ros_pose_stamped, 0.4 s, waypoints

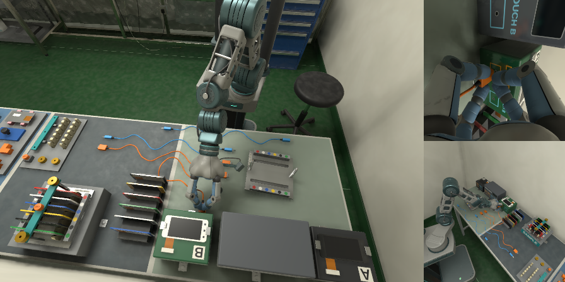R 671 134 57, 79 16 -60, 56 -57 59, 10, tips 0 -21 153, 8 0 150, 0 8 150, -25 0 157. Base. Camera 822 217 689, -51 -18 -84, -34 94 0
pose: {position: {x: 0.6708, y: 0.1335, z: 0.0575}, orientation: {x: 0.778, y: 0.439, z: 0.426, w: 0.140}}
gripper: {position: 0.0103}
thumb: {thumb_x: 0.0000, thumb_y: -0.0211, thumb_z: 0.1534}
index: {index_x: 0.0078, index_y: 0.0000, index_z: 0.1500}
middle: {middle_x: 0.0000, middle_y: 0.0082, middle_z: 0.1501}
ring: {ring_x: -0.0247, ring_y: 0.0000, ring_z: 0.1569}
base: {forward: 0.0000, left: 0.0000, turn_left: 0.000}

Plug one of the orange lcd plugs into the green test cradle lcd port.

pose: {position: {x: 0.6862, y: 0.1382, z: 0.0589}, orientation: {x: 0.773, y: 0.438, z: 0.435, w: 0.145}}
gripper: {position: 0.0000}
thumb: {thumb_x: 0.0000, thumb_y: 0.0118, thumb_z: 0.1315}
index: {index_x: -0.0272, index_y: 0.0000, index_z: 0.1154}
middle: {middle_x: 0.0000, middle_y: -0.0269, middle_z: 0.1155}
ring: {ring_x: 0.0284, ring_y: 0.0000, ring_z: 0.1096}
base: {forward: 0.0003, left: 0.0000, turn_left: 0.000}
